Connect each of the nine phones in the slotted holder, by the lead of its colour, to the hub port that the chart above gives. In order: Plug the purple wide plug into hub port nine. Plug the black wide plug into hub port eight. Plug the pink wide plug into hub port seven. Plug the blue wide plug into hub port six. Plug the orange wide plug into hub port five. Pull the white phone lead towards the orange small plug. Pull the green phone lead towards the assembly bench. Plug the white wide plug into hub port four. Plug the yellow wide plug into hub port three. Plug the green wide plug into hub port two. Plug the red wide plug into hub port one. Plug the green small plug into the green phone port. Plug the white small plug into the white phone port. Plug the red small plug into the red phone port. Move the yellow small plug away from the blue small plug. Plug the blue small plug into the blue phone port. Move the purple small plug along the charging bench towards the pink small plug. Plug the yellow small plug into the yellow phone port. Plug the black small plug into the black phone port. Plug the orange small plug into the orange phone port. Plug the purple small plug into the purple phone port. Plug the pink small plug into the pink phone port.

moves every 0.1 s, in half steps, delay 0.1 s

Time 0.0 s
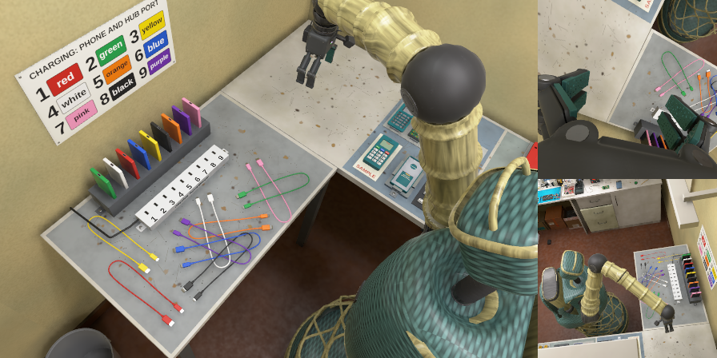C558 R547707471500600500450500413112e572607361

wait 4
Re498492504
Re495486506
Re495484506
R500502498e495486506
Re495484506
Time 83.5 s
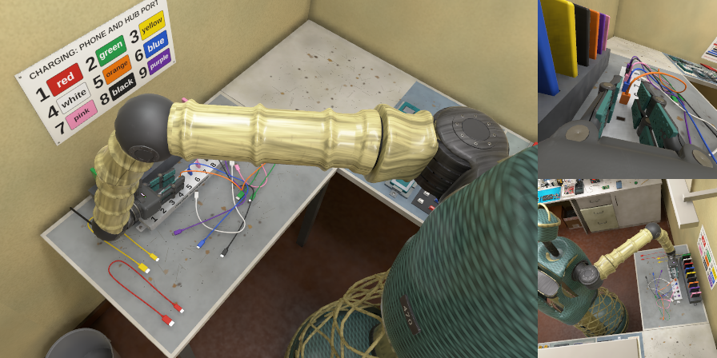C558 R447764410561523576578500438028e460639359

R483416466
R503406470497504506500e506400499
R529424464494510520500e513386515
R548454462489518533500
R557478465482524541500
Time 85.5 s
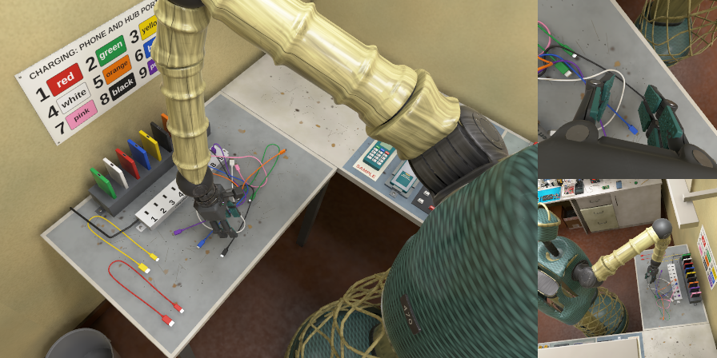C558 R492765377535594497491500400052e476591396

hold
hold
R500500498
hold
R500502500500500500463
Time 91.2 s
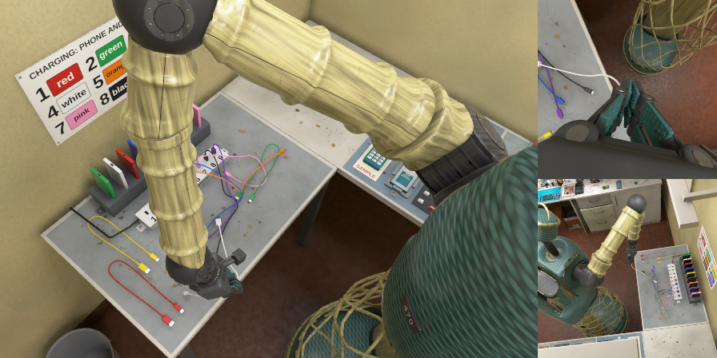C558 R495742325533594509526500403002e479570351

R500456524497464506500
R501448532495454512500e545436494
R501444538493444513500
R498444540491440515500
R496448542489442515500
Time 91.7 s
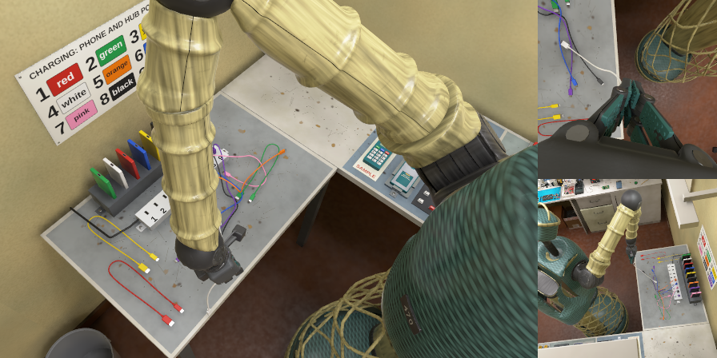C558 R495729333519597515562499422002e491553349

R494452542487440513500
R494454542485440511500e553448541
R492458543485442509500
R490462543485442507500
R491466539488442503500
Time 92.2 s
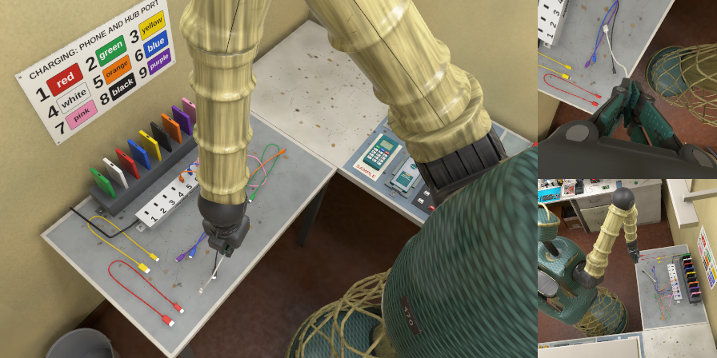C558 R494716345502600506595500468002e505539364

R489468537492444501500
R487468535496444500500
R487470533498444500500
R487472531500442500500e544520616
R489474529502442500500e543520600
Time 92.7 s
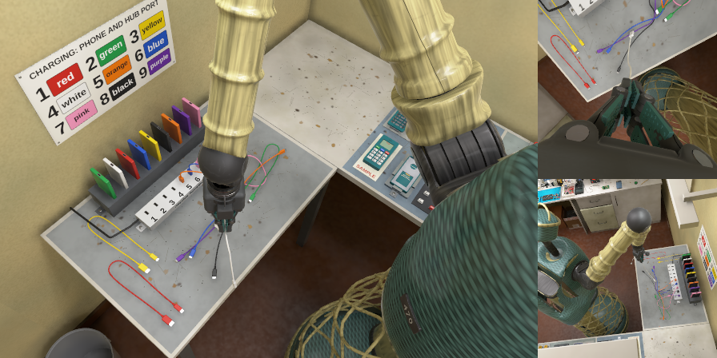C558 R490708355500600499598500521002e518542404

R489474529502442500500e542522588
R491478529502444500500e537520576
R492482523500450500500
R492486517500458500500
R495490512502470500500
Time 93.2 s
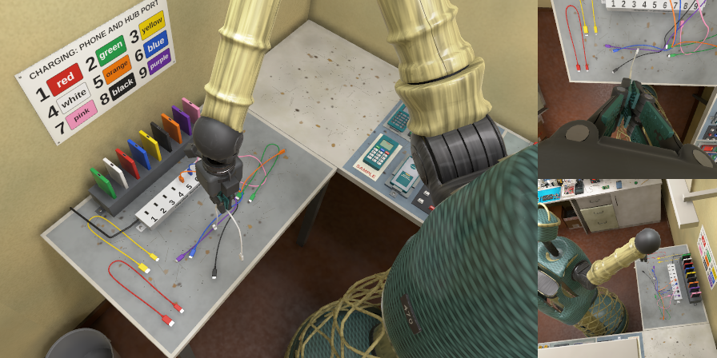C558 R488702363500600499575500566002e528548424

R497494506502482500500
R500496502
hold
R500500500
hold
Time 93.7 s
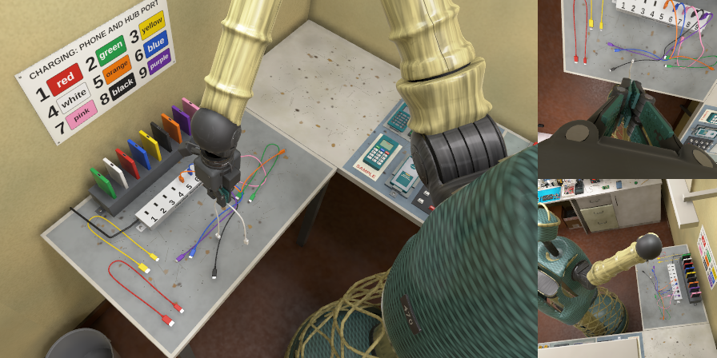C558 R487701364500600500567500574002e529548426

hold
hold
hold
hold
hold
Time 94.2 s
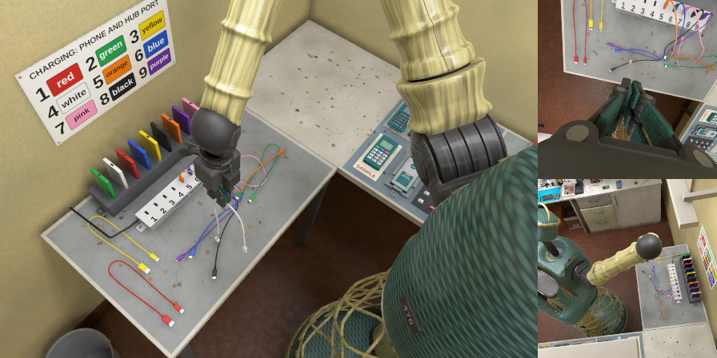C558 R487701364500600500567500574002e529548426

hold
hold
hold
hold
hold
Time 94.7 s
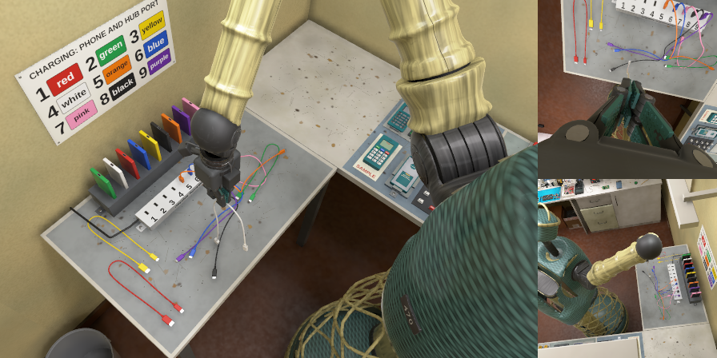C558 R487701364500600500567500574002e529548426

hold
hold
hold
hold
hold
R502500500
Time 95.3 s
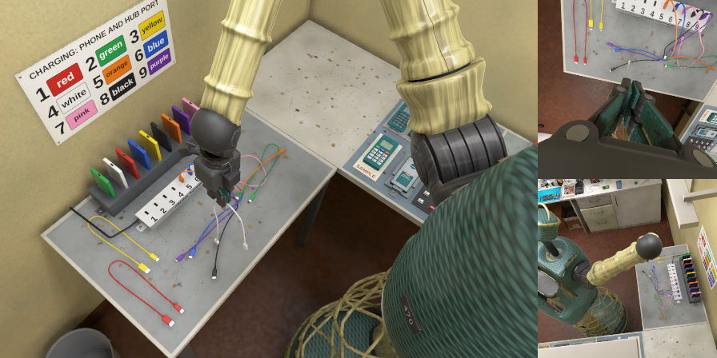C558 R487701364500600500567500574002e529548426

R506506503500502500500
R511516507500504500500
R521532516500510502500e488506497
R530546525500516502500e483508492
R537558537502520502500e473510488
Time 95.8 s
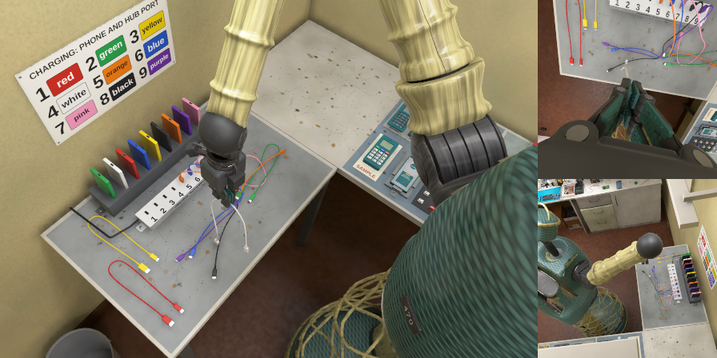C558 R492707368499600500572500569002e527549425

R542566546502524502500e468520495
R542570550502526502500e472542522
R539572556504526500500e481566555
R537574559506524501500e495582580
R539576560506522503500e508596593
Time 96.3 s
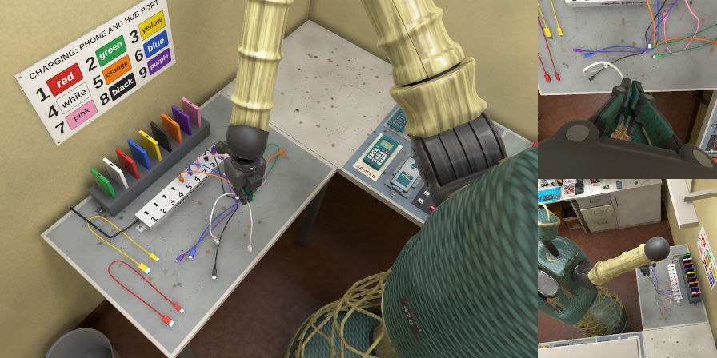C558 R503727382499600503586499551002e521563435

R543574556506522505500
R546572550506520505500
R546576548506518503500
R546578546504516500500e534600573
R548580544502514500500
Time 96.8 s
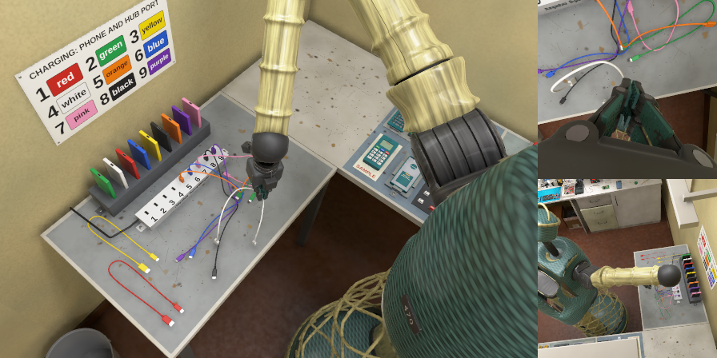C558 R515748396498600507594500534002e529591458

R548578542502512502500
R551580539502512500500
R553578535502510500500
R548566530502508500500
R540552524500506500500
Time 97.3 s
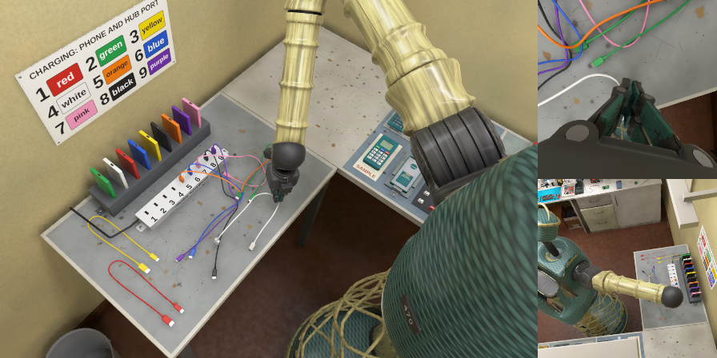C558 R529769406498600508597500525002e539613471

R527534514
R517522508
R508512503
R502506500
R500504500
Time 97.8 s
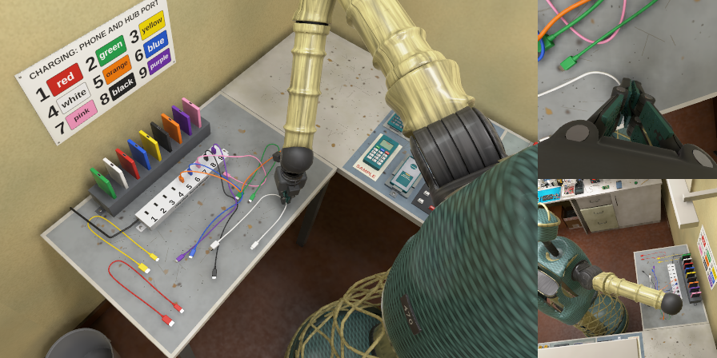C558 R533775409498600508597500523002e542619473

R500504500
hold
hold
hold
R500500498500502500511
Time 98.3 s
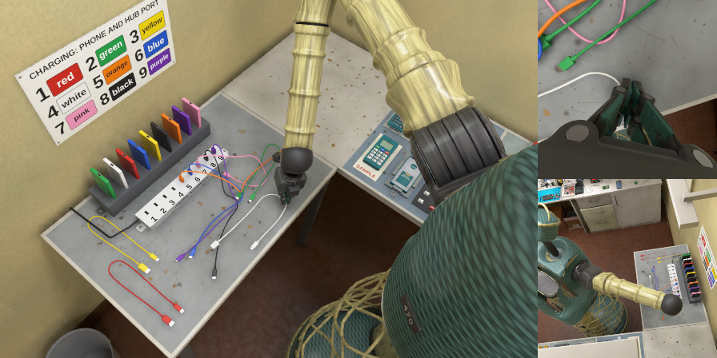C558 R533776409498600508597500524002e542620473

hold
hold
hold
R500496500
R500492500
